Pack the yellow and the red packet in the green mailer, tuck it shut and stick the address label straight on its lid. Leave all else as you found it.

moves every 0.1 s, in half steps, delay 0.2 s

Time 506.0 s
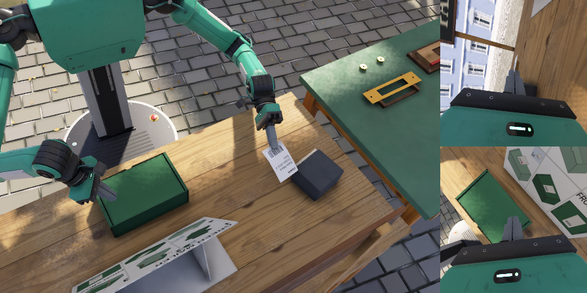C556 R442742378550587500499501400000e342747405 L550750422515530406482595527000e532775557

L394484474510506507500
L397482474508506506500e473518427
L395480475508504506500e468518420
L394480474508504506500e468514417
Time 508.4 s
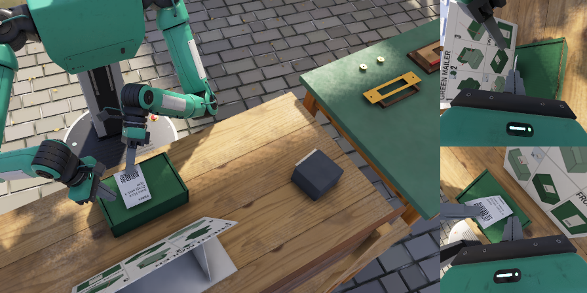C556 R442742377550586500499501400000e342747405 L449743395492560420468574559000e499775489

hold
hold
hold
R513508510 L501510506499494502500e528488503
R527522518497500500500 L500524507499490502500e556474505
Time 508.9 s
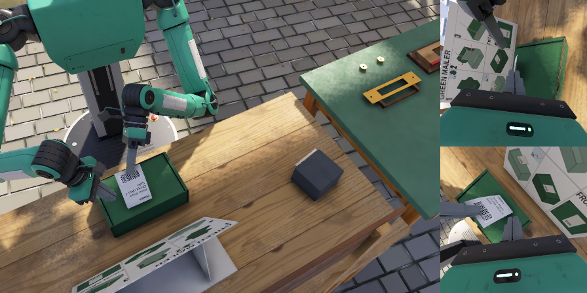C556 R442742377550586500499501400000e342747405 L449743395492560420468574559000e500775489

R547538528497498500500 L495538516e563472510
R559550535 L485542526e559472512
R557558534500498500500 L484542528e556468510
R548556529 L486538522e551464506
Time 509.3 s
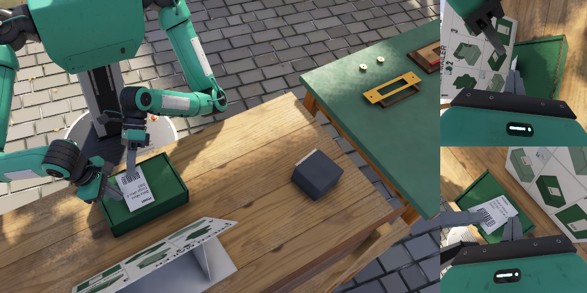C556 R449749382550587500500500400000e347751407 L448750398496559420465575557000e512769491

R527550518 L492536514e543464503
R508544509 L496530509e536466500
R500530503 L496518505e520478497
R499520502 L498504503
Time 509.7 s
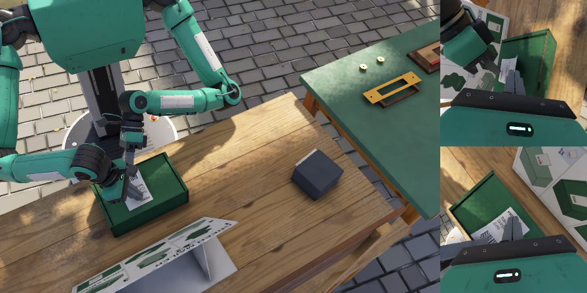C556 R457761386550587500501500400000e350757410 L446759401496559419465575557000e521762492

hold
R499518502500500503500
hold
hold
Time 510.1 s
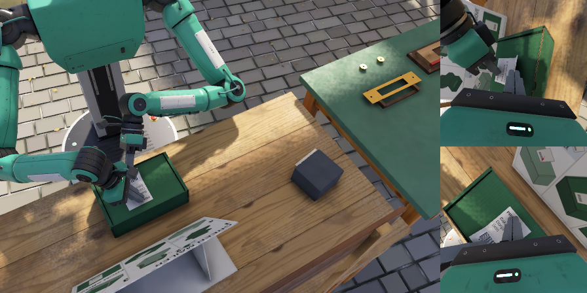C556 R457763386551586500501499400000e350757410 L446760402496559419466575557000e522761492

L500494503500500500511
L500490503500500500516
L499488504
hold
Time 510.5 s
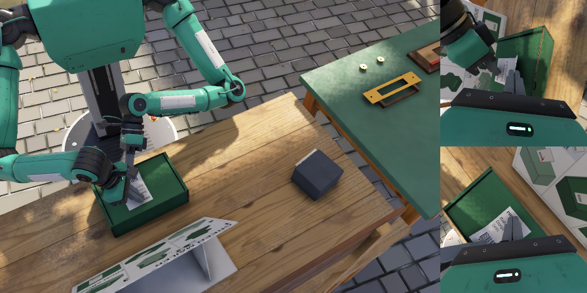C556 R457763386551586500501499400000e350758410 L446760401496559419466575557016e522761491

L500496500
L500494503
L502486514
R499514502 L507478528500500500508
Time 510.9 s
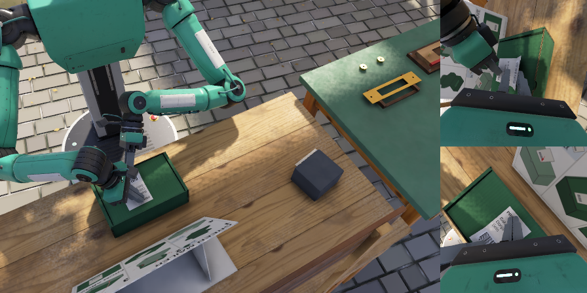C556 R457763386551586500501499400000e350758410 L446759402496559419466575557016e522760491

R499500502 L521474539502498501500
R496484505 L540474543503496502516
R487476523 L565476547502492504500
R477480543 L581478552502490504515
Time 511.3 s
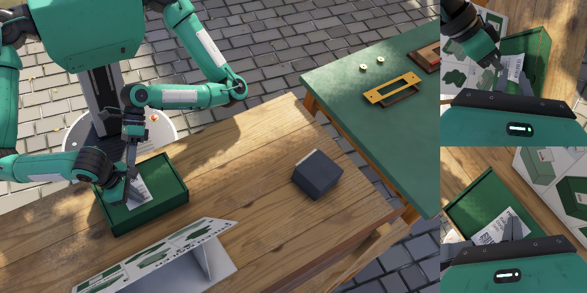C556 R457762386550586500501500400000e350757410 L449755408496560420464574557035e527759495

R477498543 L588484552504490505500
R481512531 L591488549504490505516
R489522517 L592490548504490505500
R495522506 L591488549504490505506
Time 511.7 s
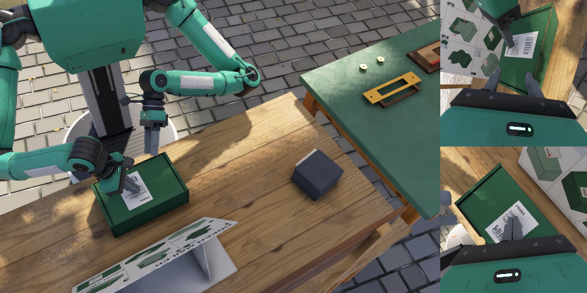C556 R453760394550587500501499400000e345758411 L467750419499561421457571556065e540755511

R499514502 L589490548504490505500
R499508502 L586490546502492504500
R499506502 L566492535502494504500
R499500504 L545494524503494502500
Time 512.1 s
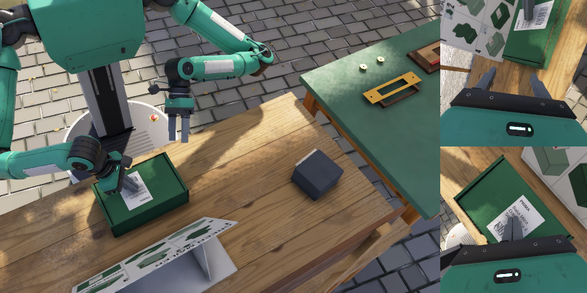C556 R452763395551586500501499400000e344759412 L487748430502563423450568554077e552747533

R493486512 L521498511
R487474523
R479480534
R476498542e483514512
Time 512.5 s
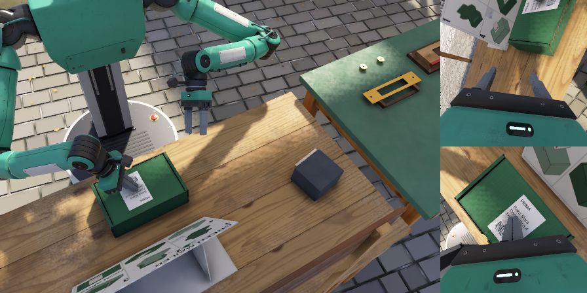C556 R451761397550587500501500400000e344759411 L496748434503565424447566554077e554744540

R483516529e485520516
R490524513
R495520504
R499510502
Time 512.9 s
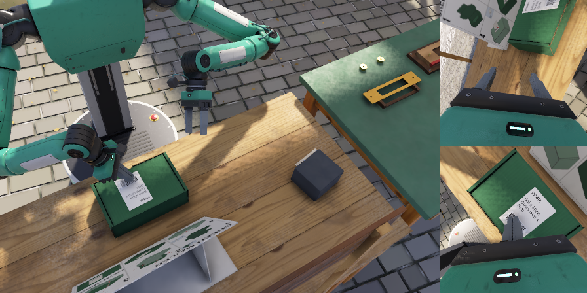C556 R448762403550587500501499400000e340762414 L496748434504564424448566553077e554744540

hold
hold
hold
hold
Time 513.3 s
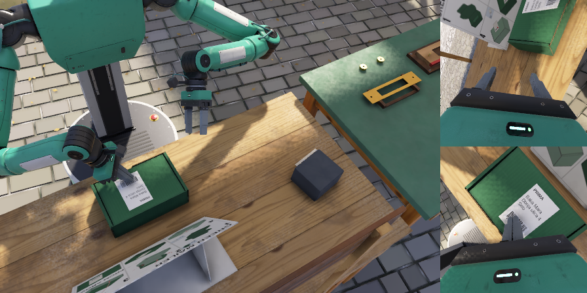C556 R447763403550586500501499400000e339762414 L496748434504564424448566553077e554744540

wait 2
L498498499
hold
L497500500
hold
R499506502
R499490502
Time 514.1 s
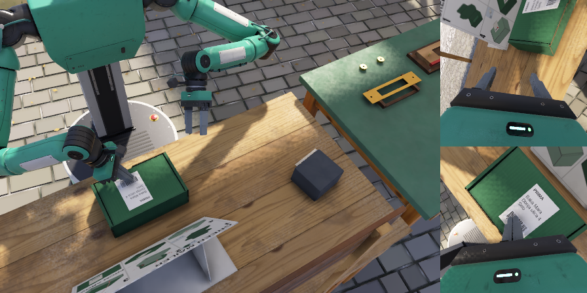C556 R447763403550586500501499400000e339762414 L496748434504564424448566553077e554744539

R494470498500500500517
R473452487500502497500
R445446473500506497532
R428452462500510497500
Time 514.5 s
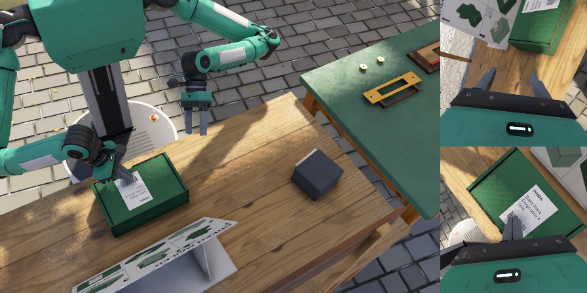C556 R446759403550586500501499400017e338759413 L496748434504565424447566554077e554744539

R419458458499510494525e436484504
R416460456499510494500e431486511
R416460456499512494515
R417462457499512494500
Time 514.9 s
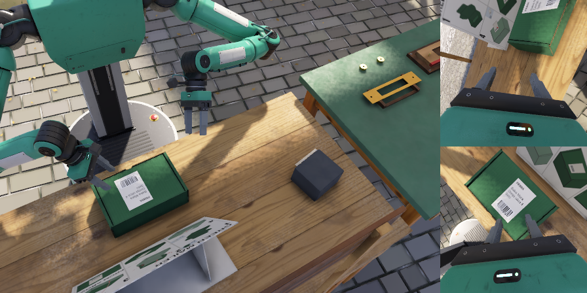C556 R431749394553585496494499400063e324755413 L496748434504564424448566554077e554744539

R422464460501510496500
R437472467500508497500
R457480477500506497500
R479488491
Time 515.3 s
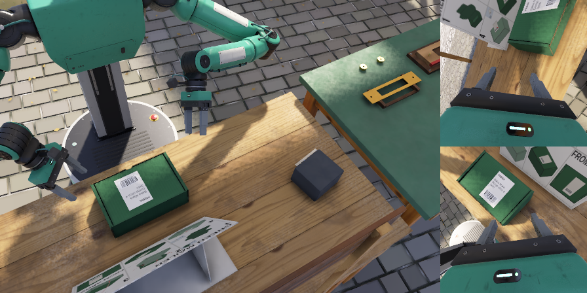C556 R413741384556582491485500401076e311750416 L496748434504564424448566553077e554744539

hold
hold
hold
hold
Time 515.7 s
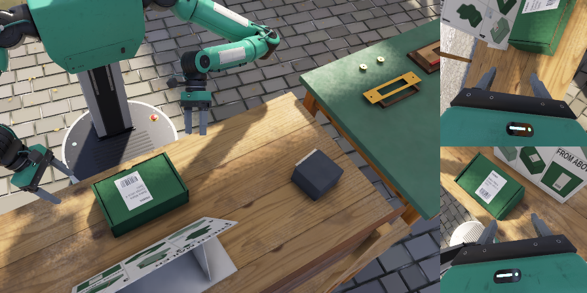C556 R409740382557582490484500401076e308749416 L496748434504565424448566554077e554744539

hold
R502500501
hold
hold
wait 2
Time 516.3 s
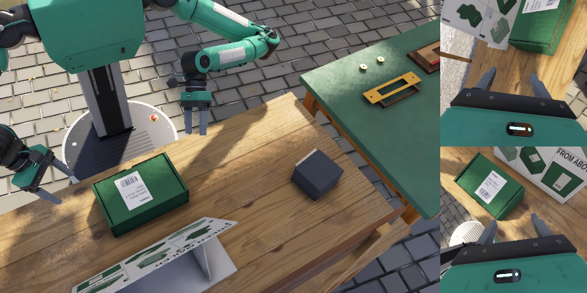C556 R410740382557582490484500401076e309749416 L496748434504565424448566554077e554744539

hold
hold
hold
hold
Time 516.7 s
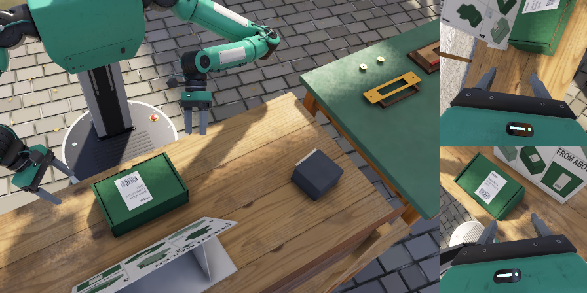C556 R410740382557582490484500401076e309749416 L496748434504565424448566553077e554744539

hold
hold
hold
hold
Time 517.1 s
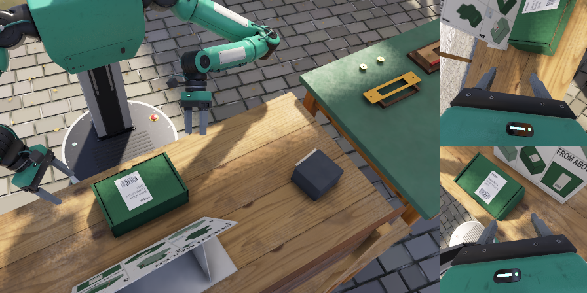C556 R410740382557582490484500401076e309749416 L496748434504565424448566553077e554744539

done
